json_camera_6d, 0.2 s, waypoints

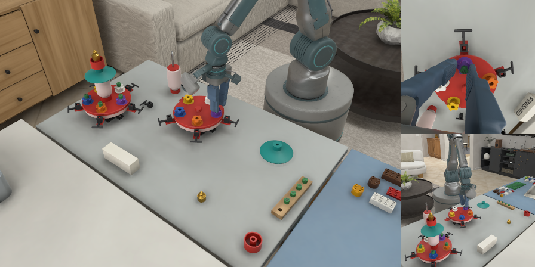R 50 -91 1282, 1 77 64, -64 50 -59, 25. Base. Camera 1640, -3 -74 -67
{"arm": {"position": [0.050, -0.091, 1.282], "rotation": [0.770, 0.403, -0.494, -0.638, 0.498, -0.588], "gripper": 0.025}, "base": [0.000, 0.000, 0.000]}

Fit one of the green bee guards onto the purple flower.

{"arm": {"position": [0.059, -0.099, 1.259], "rotation": [0.768, 0.412, -0.490, -0.640, 0.493, -0.589], "gripper": 0.025}, "base": [0.000, 0.000, 0.000]}
